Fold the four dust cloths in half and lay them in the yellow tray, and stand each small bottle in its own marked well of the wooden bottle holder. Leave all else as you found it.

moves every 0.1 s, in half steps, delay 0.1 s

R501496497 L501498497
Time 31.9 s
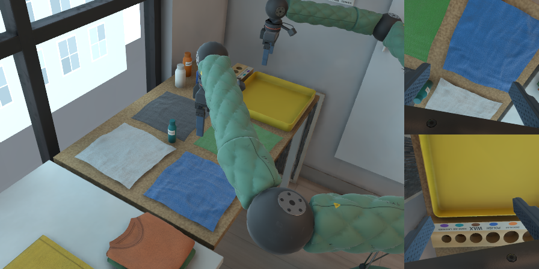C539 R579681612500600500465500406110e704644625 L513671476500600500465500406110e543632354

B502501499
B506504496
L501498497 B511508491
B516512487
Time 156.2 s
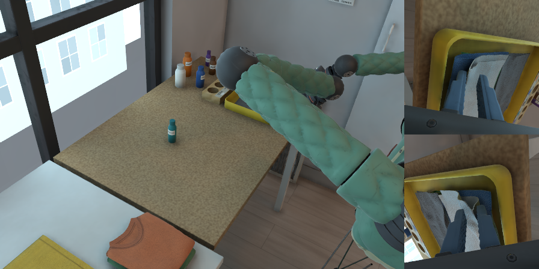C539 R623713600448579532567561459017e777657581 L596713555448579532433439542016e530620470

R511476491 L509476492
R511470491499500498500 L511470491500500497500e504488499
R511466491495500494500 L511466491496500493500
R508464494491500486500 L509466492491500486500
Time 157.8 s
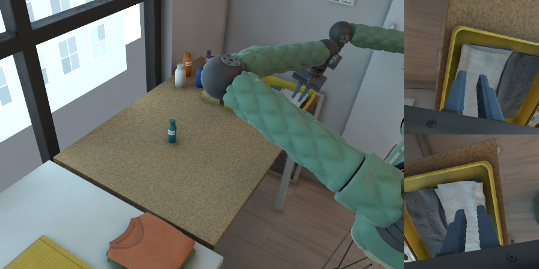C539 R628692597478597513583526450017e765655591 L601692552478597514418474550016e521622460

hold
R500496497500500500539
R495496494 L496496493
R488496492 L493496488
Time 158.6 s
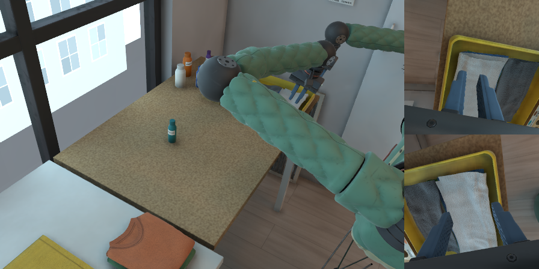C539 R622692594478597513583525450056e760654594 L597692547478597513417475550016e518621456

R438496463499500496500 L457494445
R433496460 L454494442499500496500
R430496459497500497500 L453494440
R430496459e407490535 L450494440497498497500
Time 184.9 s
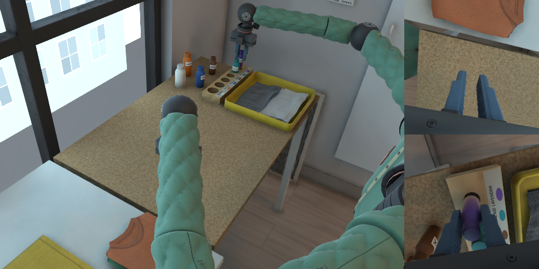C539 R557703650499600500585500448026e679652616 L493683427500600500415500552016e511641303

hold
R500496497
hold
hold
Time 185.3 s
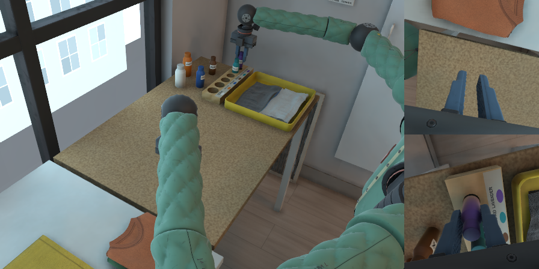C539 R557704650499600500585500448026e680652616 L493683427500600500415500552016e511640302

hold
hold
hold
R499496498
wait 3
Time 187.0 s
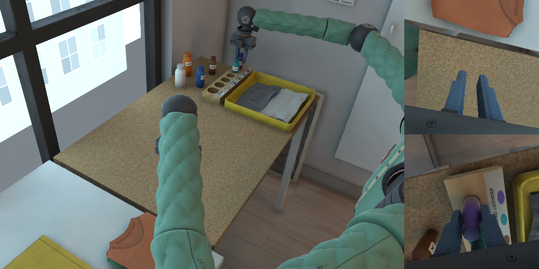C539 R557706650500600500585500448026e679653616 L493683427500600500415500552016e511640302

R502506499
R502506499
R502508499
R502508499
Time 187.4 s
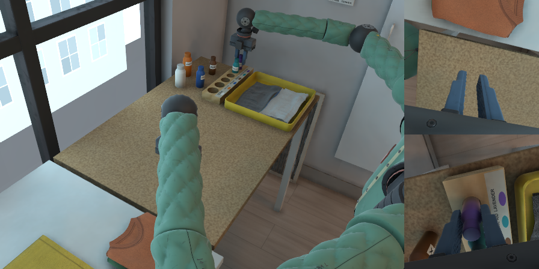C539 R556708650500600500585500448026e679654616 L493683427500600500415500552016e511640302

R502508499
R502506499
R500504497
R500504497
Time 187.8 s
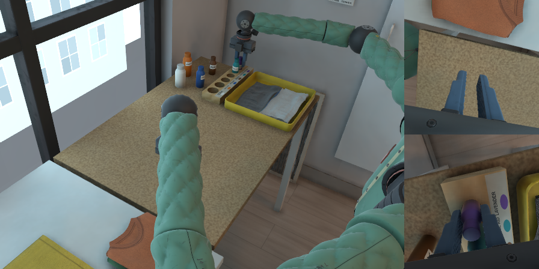C539 R557711650500600500585500448026e679655616 L493683427500600500415500552016e511640302

R502502499
R502500499
R502500499
R500500497
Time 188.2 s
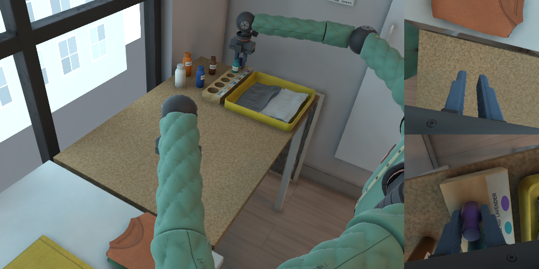C539 R557712650500600500585500448026e679655616 L493683427500600500415500552016e511640302

hold
R502498499
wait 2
R502498499500500500533
hold
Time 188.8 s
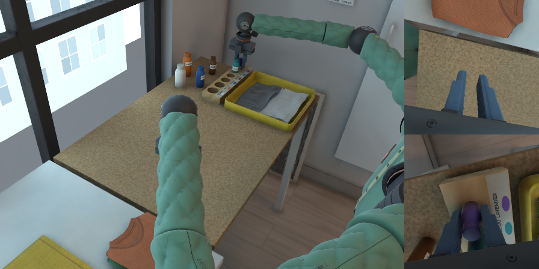C539 R556712650500600500585500448026e679656616 L493683427500600500415500552016e511640302

hold
hold
hold
hold
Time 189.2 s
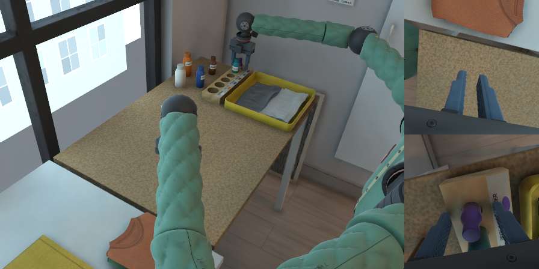C539 R556712650500600500585500448059e679656616 L493683427500600500415500552016e511640302

hold
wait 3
R502492499
R502486499
R500474497
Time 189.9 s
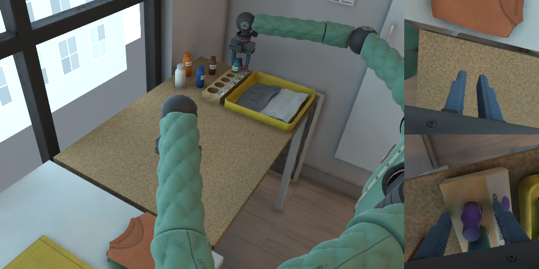C539 R557712650500600500585500448059e679656616 L493683427500600500415500552016e511640302

R500462497
R500454497e484484500 Le493504511
R502454499e483482498
R503454497
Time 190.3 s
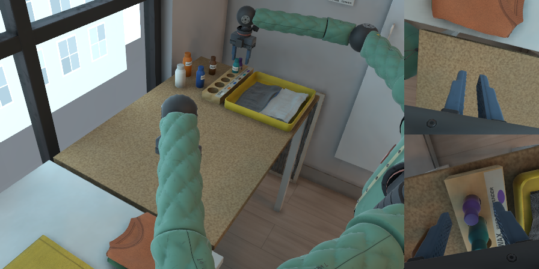C539 R556704650500600500585500448059e679653616 L493683427500600500415500552016e511640302

R502452499
R502460499
R500472497
R500484497
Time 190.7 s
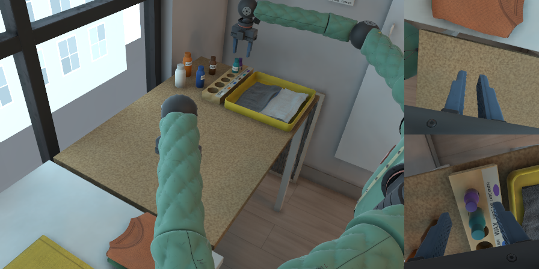C539 R557696650500600500585500448059e679650616 L493683427500600500415500552016e511641303

R502492499
hold
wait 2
R499492498
R493488498
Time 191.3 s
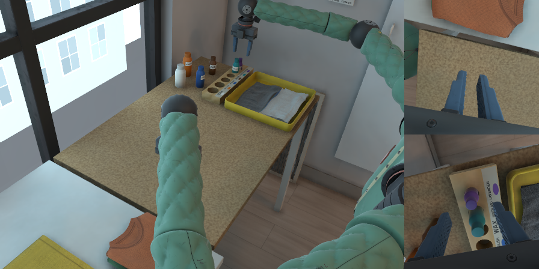C539 R557695650500600500585500448059e679650616 L493683427500600500415500552016e511641303

R486484496
R479480497
R465480498
R453486497
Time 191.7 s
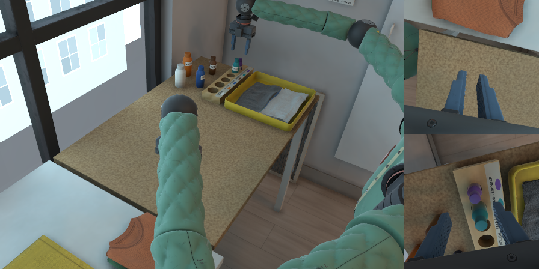C539 R553692650500600500585500448059e675649615 L493683427500600500415500552016e511641302

R446492498e427496490
R441494497e422494487
R439496496e422496484
R441496497
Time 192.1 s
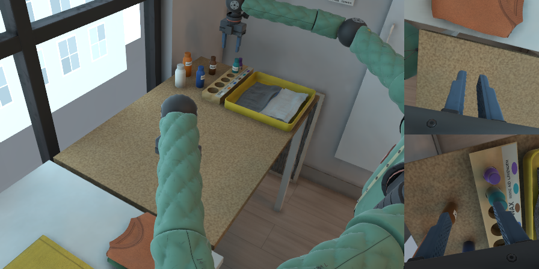C539 R541691650500600500585500448059e663647614 L493683427500600500415500552016e511640303

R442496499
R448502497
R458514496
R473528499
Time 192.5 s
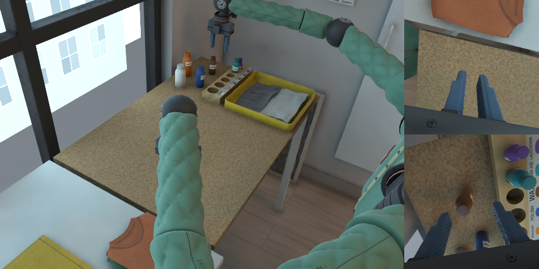C539 R528691649500600500585500448059e649647610 L493683427500600500415500552016e511641302

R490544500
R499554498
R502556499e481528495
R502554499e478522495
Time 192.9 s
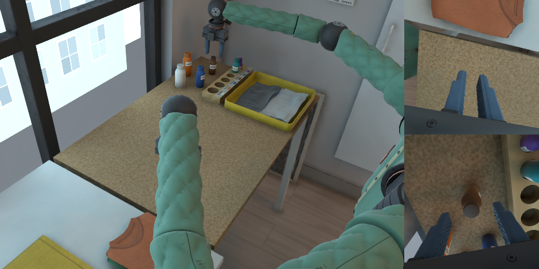C539 R524700649500600500585500448059e646651609 L493683427500600500415500552016e511641302

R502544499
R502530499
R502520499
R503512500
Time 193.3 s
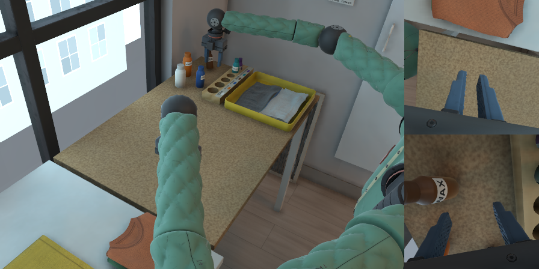C539 R524711649500600500585500448059e646654610 L493683427500600500415500552016e511641302

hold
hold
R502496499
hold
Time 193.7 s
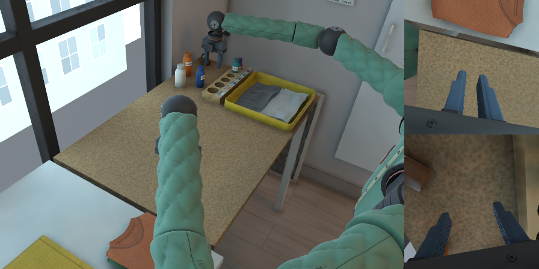C539 R524713649500600500585500448059e646656610 L493683427500600500415500552016e511641302

hold
R502494499500500500507
R502490499
R502484499
R502478499
R502472499
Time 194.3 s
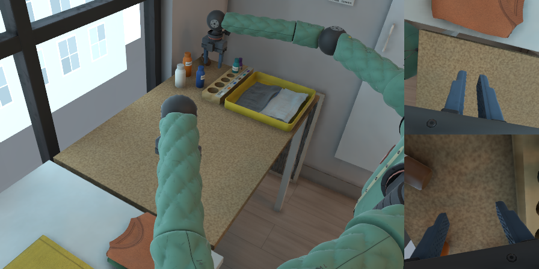C539 R524711649500600500585500448066e646655610 L493683427500600500415500552016e511641302

R504468499
R504462499
R502458499
R500458500
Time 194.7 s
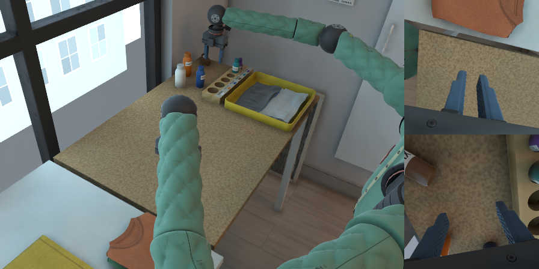C539 R525704649500600500585500448066e646652610 L493683427500600500415500552016e511641302

R502460499e478486492
R503462500e478484492
R503464500500502500500
R503474500500510503500
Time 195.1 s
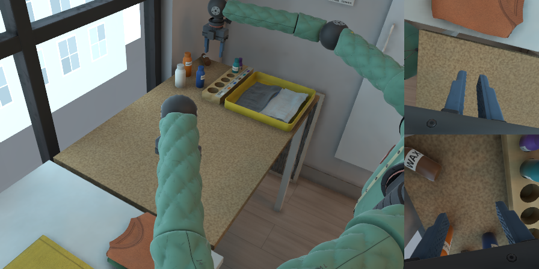C539 R524697649500600500585500448066e645649609 L493683427500600500415500552016e511641302

R501482502500518503500
R503490503501524504500
R503492503501526504500
R504494505501524504500
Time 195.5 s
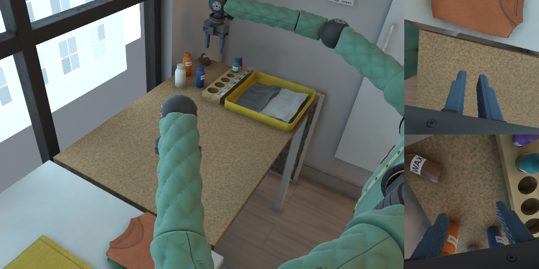C539 R524693650498600501578502438066e646647609 L493683427500600500415500552016e511641302

R503494503499524506500
R503494503499524506500
R503494503501524504500e485498497
R503494503501526504500
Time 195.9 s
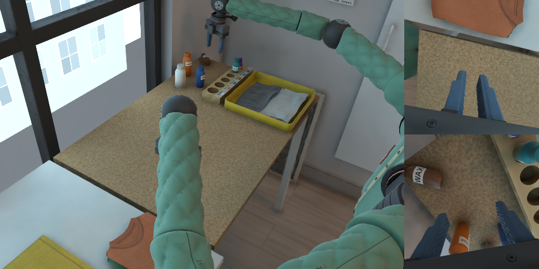C539 R524692651495600501565505425066e648648610 L493683427500600500415500552016e511641302

R503492503501526504500
R504494505501524504500
R501494504499524506500
R501494504499524506500
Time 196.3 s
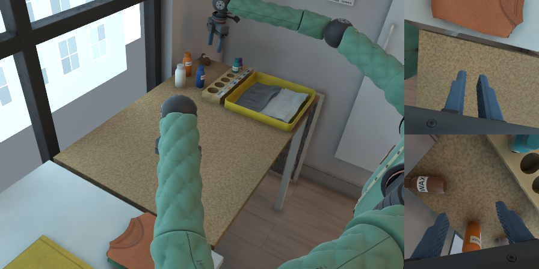C539 R525691652492600503550507413066e650647611 L493683427500600500415500552016e511641302

R503492503501524504500
R503492503501526504500
R503492503501526504500
R503494503500524503500
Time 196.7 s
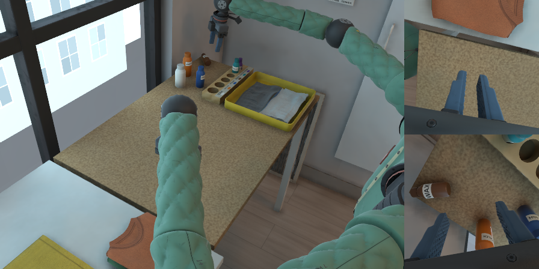C539 R525690653489599505532509406066e651648611 L493683427500600500415500552016e511641302

R504494505500524503500
R502496506501524504500e489498496
R502494506499524506500
R503492503499524506500
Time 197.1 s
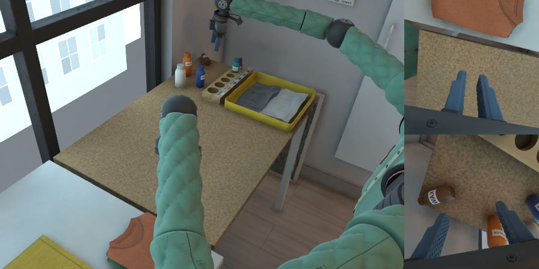C539 R525690654488599508513509401066e652647611 L493683427500600500415500552016e511641302

R504492505501526504500
R504492505501526504500
R503492503501524504500
R503494503501524504500
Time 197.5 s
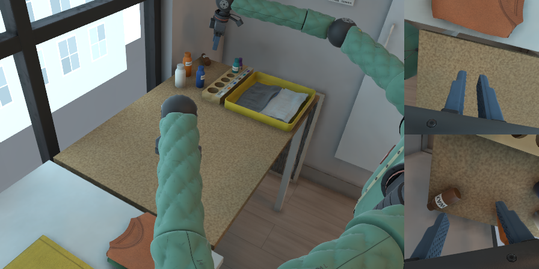C539 R525689655486598510494510401066e654647612 L493683427500600500415500552016e511641302

R503494503501524504500
R501494504501524504500
R501496504501524504500
R501498504501524504500e483500496
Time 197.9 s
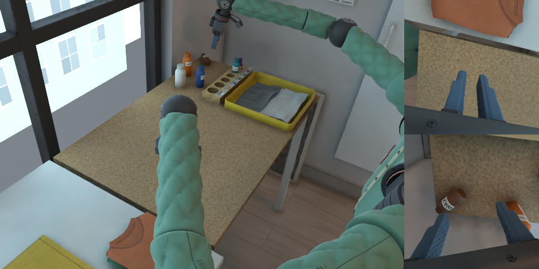C539 R525688656485598514475510404066e654647612 L493683427500600500415500552016e511641302

R499498506499524506500
R498498507499526506500
R496502508501526504500
R496502508501524504500
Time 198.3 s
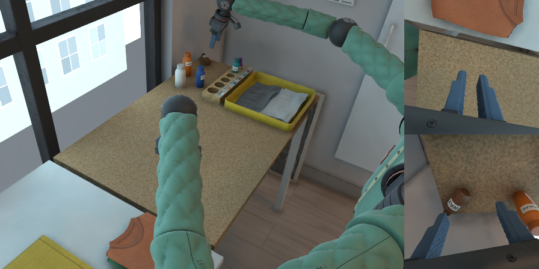C539 R525689658484597517457509410066e654647612 L493683427500600500415500552016e511641302

R496500508501524504500
R498500507501524504500
R497502505501524504500
R498502507501524504500
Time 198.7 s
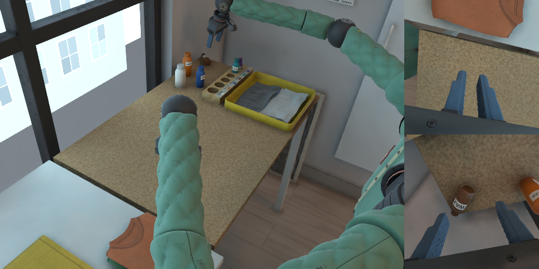C539 R523690660485597520441508420066e653648611 L493683427500600500415500552016e511641302

R496502508501524504500e471500493
R496502508499526506500
R498500507499526506500
R499502508501524504500
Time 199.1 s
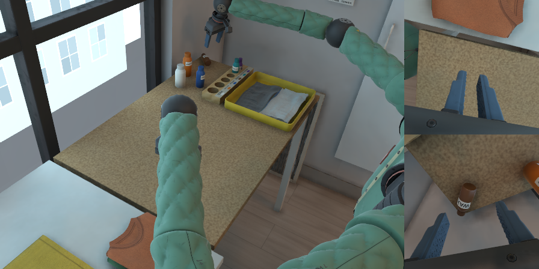C539 R522691662486596523426505433066e651647611 L493683427500600500415500552016e511641302

R498502507501524504500
R497502505501524504500
R498500507501524504500
R498500507500522503500
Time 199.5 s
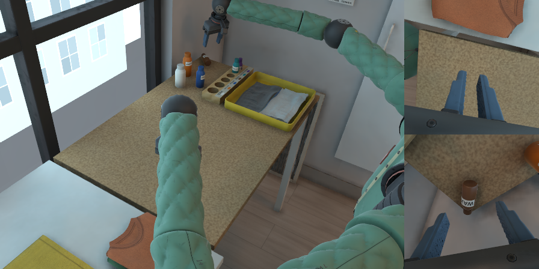C539 R521692664487596526415503448066e649648610 L493683427500600500415500552016e511641302

R498502507500522503500
R499502506501518504500
R500500503501512502500
R501498502501508502500
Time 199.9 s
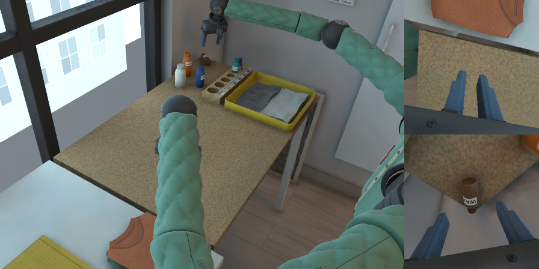C539 R520693665489595528407501462066e647649610 L493683427500600500415500552016e511641302

R500496500
R503496500500502500500
R502496499
hold
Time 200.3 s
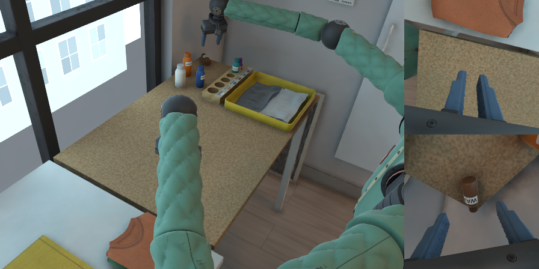C539 R520693666490595529406500466066e647649610 L493683427500600500415500552016e511641302

hold
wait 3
R504498499
hold
R503496500
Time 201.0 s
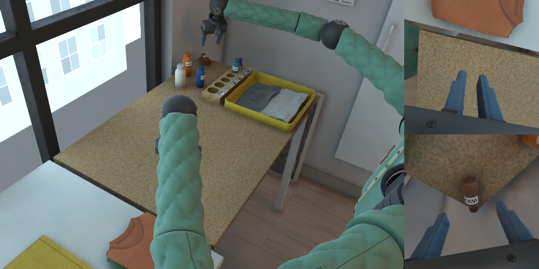C539 R520693666490595529406501466066e647649610 L493683427500600500415500552016e511641302

hold
hold
R502500499e479500494
R501506502498502501500
R501514504500504503500
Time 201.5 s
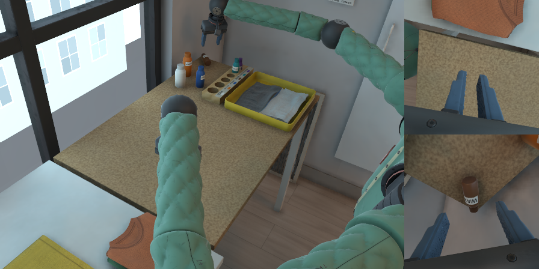C539 R520693666490595529406500466066e646648610 L493683427500600500415500552016e511641302

R501520507501504502500
R499522508500504500500
R498520510500506500500
R498520507
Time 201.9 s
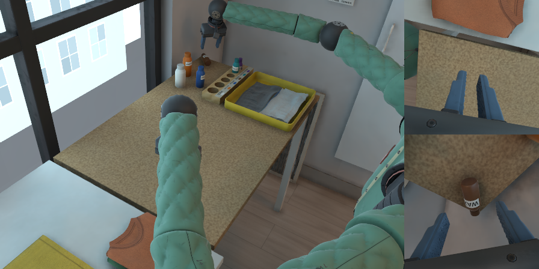C539 R520698668490595529405500469066e645650609 L493683427500600500415500552016e511641302

R499522508500504500500
R500522510500506500500
R501520507
R501514504501504502500
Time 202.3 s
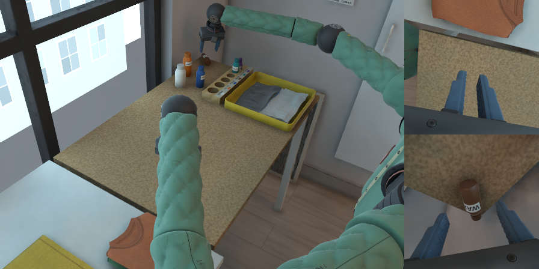C539 R519704670492595529404500473066e643653609 L493683427500600500415500552016e511641302

R501508504
hold
R502498499
hold
hold
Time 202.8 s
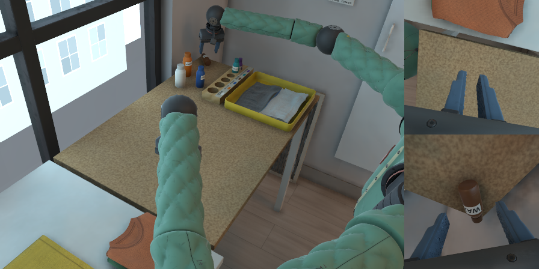C539 R519706671491595530403499474066e643654609 L493683427500600500415500552016e511641302

hold
R502500499
R502502499
R501504502
R501508504
R501514504
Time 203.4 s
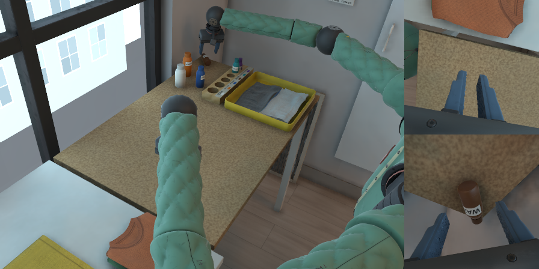C539 R519707671491595530403499474066e642654609 L493683427500600500415500552016e511641302

R501518504e472508492
R501518504
R499514506500500500500
R499518506
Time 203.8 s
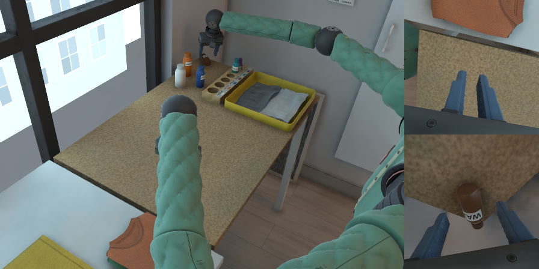C539 R518711672492595530403499474066e641655608 L493683427500600500415500552016e511641302

R499518506
R502516506
R502516506
R502518506
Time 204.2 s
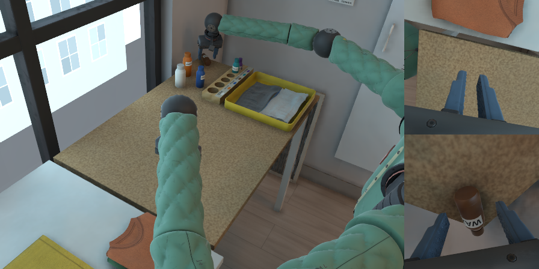C539 R518715674492595530403500474066e640657608 L493683427500600500415500552016e511641302

R501518504
R501514504
R500510503
R501506502
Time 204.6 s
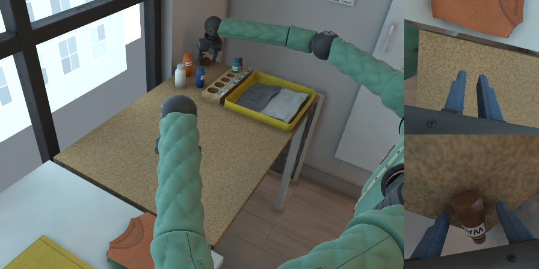C539 R518720675492595530403500474066e639660607 L493683427500600500415500552016e511641302

R501502502
hold
hold
hold
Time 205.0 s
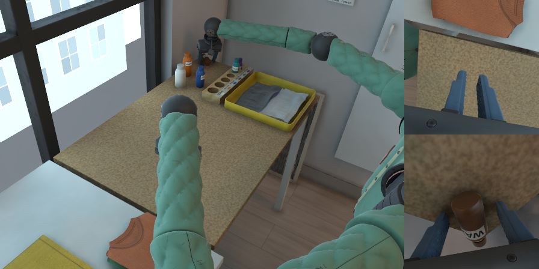C539 R517721676492595530403500474066e638660607 L493683427500600500415500552016e511641302

R503498497500500500496
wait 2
R502496499500500500496
hold
R502496499500500500496
